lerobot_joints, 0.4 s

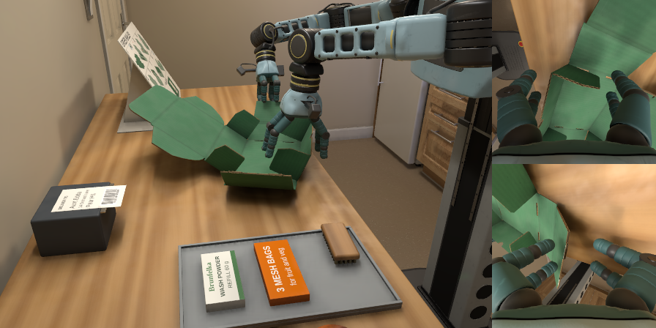R joints 61 67 -68 97 -73 71 -64, 483 -247 937, 4 53 -85, -6 -84 -53, 48, tips 19 -32 115, 19 32 116, -19 32 116, -19 -32 115. L joints 99 35 -104 98 -90 77 62, 506 124 957, 11 0 -99, 99 0 11, 106, tips 19 61 131, 19 -61 131, -19 -61 131, -19 61 131. Torso joints 711. Base. Camera 738 911 1322, -14 -89 -44, -99 16 -2
{"right_j1.pos": 61.4, "right_j2.pos": 67.4, "right_j3.pos": -67.5, "right_j4.pos": 96.8, "right_j5.pos": -72.5, "right_j6.pos": 71.0, "right_j7.pos": -64.1, "right_grip.pos": 43, "right_thumb_x.pos": 18.5, "right_thumb_y.pos": -31.6, "right_thumb_z.pos": 115.2, "right_index_x.pos": 18.6, "right_index_y.pos": 32.3, "right_index_z.pos": 115.7, "right_middle_x.pos": -18.6, "right_middle_y.pos": 31.8, "right_middle_z.pos": 115.9, "right_ring_x.pos": -18.6, "right_ring_y.pos": -31.9, "right_ring_z.pos": 115.5, "left_j1.pos": 98.6, "left_j2.pos": 35.4, "left_j3.pos": -104.2, "left_j4.pos": 97.7, "left_j5.pos": -90.1, "left_j6.pos": 77.0, "left_j7.pos": 61.9, "left_grip.pos": 95, "left_thumb_x.pos": 18.5, "left_thumb_y.pos": 60.9, "left_thumb_z.pos": 131.4, "left_index_x.pos": 18.6, "left_index_y.pos": -61.3, "left_index_z.pos": 131.3, "left_middle_x.pos": -18.6, "left_middle_y.pos": -61.4, "left_middle_z.pos": 130.8, "left_ring_x.pos": -18.6, "left_ring_y.pos": 60.9, "left_ring_z.pos": 131.3, "t1.pos": 710.5, "forward.pos": 0.0, "left.pos": 0.0, "turn_left.pos": 0.0}

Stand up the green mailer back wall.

{"right_j1.pos": 69.1, "right_j2.pos": 68.9, "right_j3.pos": -66.4, "right_j4.pos": 99.4, "right_j5.pos": -69.6, "right_j6.pos": 77.4, "right_j7.pos": -58.7, "right_grip.pos": 37, "right_thumb_x.pos": 18.5, "right_thumb_y.pos": -26.6, "right_thumb_z.pos": 110.2, "right_index_x.pos": 18.6, "right_index_y.pos": 26.3, "right_index_z.pos": 110.7, "right_middle_x.pos": -18.6, "right_middle_y.pos": 26.8, "right_middle_z.pos": 111.0, "right_ring_x.pos": -18.6, "right_ring_y.pos": -25.9, "right_ring_z.pos": 110.5, "left_j1.pos": 101.9, "left_j2.pos": 34.0, "left_j3.pos": -101.1, "left_j4.pos": 95.5, "left_j5.pos": -85.7, "left_j6.pos": 81.9, "left_j7.pos": 60.6, "left_grip.pos": 95, "left_thumb_x.pos": 18.4, "left_thumb_y.pos": 60.8, "left_thumb_z.pos": 131.4, "left_index_x.pos": 18.6, "left_index_y.pos": -60.7, "left_index_z.pos": 131.5, "left_middle_x.pos": -18.6, "left_middle_y.pos": -61.5, "left_middle_z.pos": 130.7, "left_ring_x.pos": -18.6, "left_ring_y.pos": 60.6, "left_ring_z.pos": 131.4, "t1.pos": 711.4, "forward.pos": 0.0, "left.pos": 0.2, "turn_left.pos": 0.0}
